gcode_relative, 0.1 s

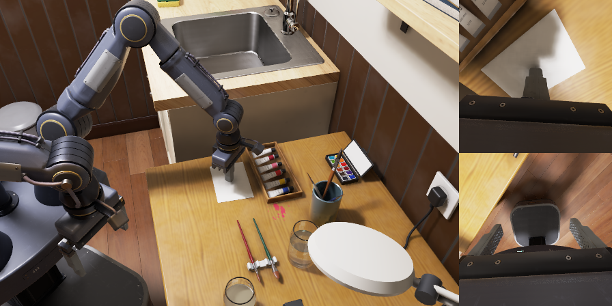R 404 -28 224, 0 0 -100, 0 -100 0, 110. L 428 418 23, 0 -1 -100, 0 -100 1, 0. Camera 856 -296 897, -37 63 -68, 86 50 -1

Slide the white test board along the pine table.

T2 G91 G1 X-0.2 Y-0.3 Z-5.0
